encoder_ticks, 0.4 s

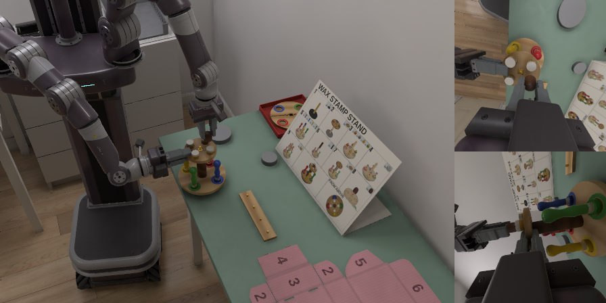R joints -45 98 3 48 -63 -75 117, 338 367 148, -25 97 0, -1 0 -100, 11. L joints 43 20 33 100 0 27 152, 320 434 219, 0 0 -100, -25 97 0, 24. Torso joints 877. Base. Camera 1444 370 1279, -70 8 -71, 11 99 0
1530,3164,2081,2596,1336,1195,3384,11,2539,2274,2419,3189,2043,2358,3776,24,877,0,0,2048

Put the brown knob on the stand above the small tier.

1530,3163,2082,2597,1339,1196,3383,0,2498,2280,2440,3202,2044,2321,3931,0,877,0,0,2048
